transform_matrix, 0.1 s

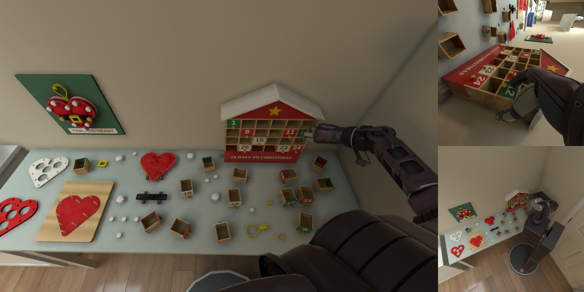R 391 -550 990, 69 -35 -63, 45 90 0, 60, tips 13 3 105, 20 75 105, 6 75 105, -9 34 55, -18 33 50. Base. Head -26 52. Camera 117 -37 1521, 56 -27 -78, -44 -90 0
matrix: -0.566 0.446 0.693 0.391 0.279 0.895 -0.347 -0.550 -0.775 -0.003 -0.631 0.990; gripper: 0.060; thumb: 0.013 0.003 0.105; index: 0.020 0.075 0.105; middle: 0.006 0.075 0.105; ring: -0.009 0.034 0.055; little: -0.018 0.033 0.050
base: 0.000 0.000 0.000
head: -0.451 0.902

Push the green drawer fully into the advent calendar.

matrix: -0.565 0.448 0.693 0.388 0.280 0.894 -0.349 -0.547 -0.776 -0.003 -0.631 0.990; index: 0.020 0.076 0.105; middle: 0.006 0.076 0.105
head: -0.449 0.901
